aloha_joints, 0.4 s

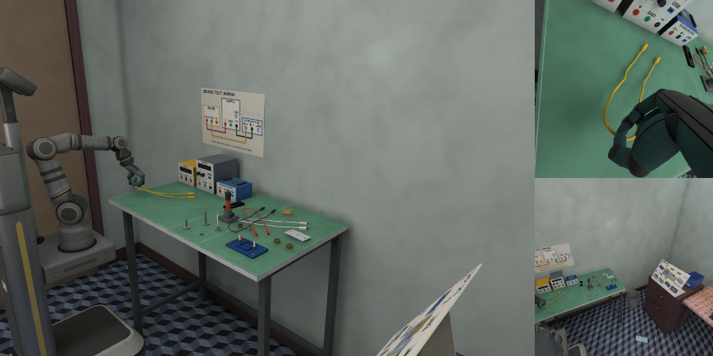R joints 36 -25 41 120 -3 64 52, 362 37 53, -18 16 -97, 66 -71 -24, 0, tips 15 32 91, 16 43 92, 5 38 52. Torso joints 318. Base. Camera -496 -1553 649, 71 63 -30, 67 -74 2
[0.630, -0.429, 0.718, 2.102, -0.053, 1.125, 0.906, 0.00, 0.015, 0.032, 0.091, 0.016, 0.043, 0.092, 0.005, 0.038, 0.052, 0.318, 0.000, 0.000, 0.000]

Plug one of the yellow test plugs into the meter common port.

[0.474, -0.601, 0.566, 2.383, 0.023, 1.060, 0.656, 0.00, 0.016, 0.042, 0.085, 0.018, 0.033, 0.085, 0.005, 0.038, 0.052, 0.318, 0.000, 0.000, 0.000]
